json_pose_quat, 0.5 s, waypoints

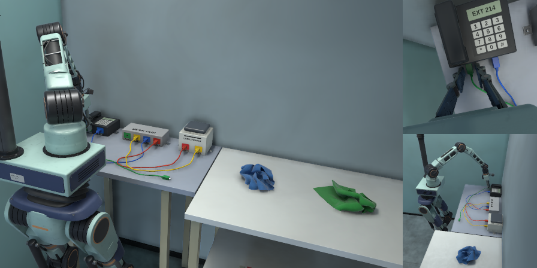R 589 306 49, 26 -1 -97, 1 -100 2, 30. Base. Camera -880 -702 783, 89 24 -40, 28 -96 7
{"arm": {"position": [0.589, 0.306, 0.049], "rotation": [0.007, 0.991, 0.007, 0.131], "gripper": 0.030}, "base": [0.000, 0.000, 0.000]}

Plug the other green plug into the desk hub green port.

{"arm": {"position": [0.558, 0.286, 0.095], "rotation": [0.012, 0.991, -0.036, 0.131]}}
